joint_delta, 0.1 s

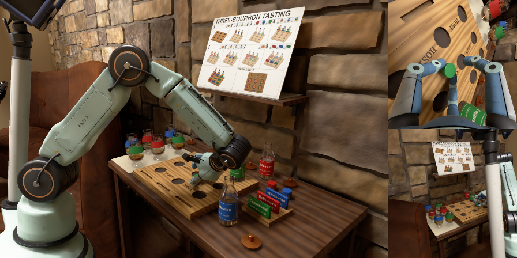R joints 40 25 103 50 83 -86, 393 -118 60, 13 77 -62, 91 16 39, 37, tips 0 -23 147, 28 16 146, -20 13 147. Torso joints 157. Base. Camera -148 -772 486, 60 75 -29, 78 -63 -1

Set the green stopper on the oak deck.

R500500500500500500498t500501500i500500500m499497499
